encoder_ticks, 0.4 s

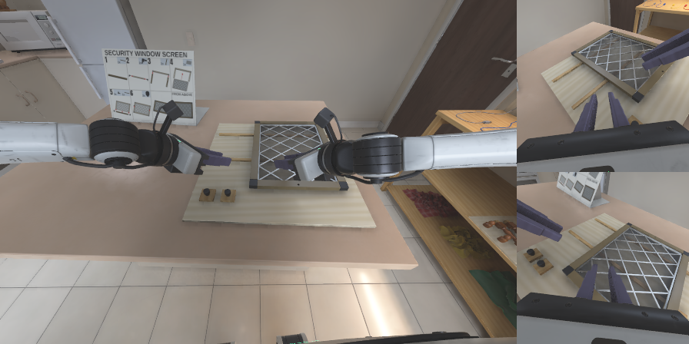R joints 107 54 -115 130 -139 47 72, 520 -113 981, 69 37 -63, 47 -88 0, 27. L joints 113 46 -121 116 -117 27 46, 544 65 984, 55 -53 -64, -70 -71 -1, 27. Torso joints 344. Base. Head -5 45. Camera 151 -7 1315, 70 -6 -71, -9 -100 0
3270,2659,739,3523,466,2577,2865,27,3331,2570,674,3373,713,2361,2567,27,344,0,0,2048,1991,2560

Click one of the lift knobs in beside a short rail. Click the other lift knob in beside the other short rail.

3262,2594,746,3548,458,2531,2848,27,3359,2709,637,3387,1165,2319,1957,27,344,0,0,2048,1993,2560
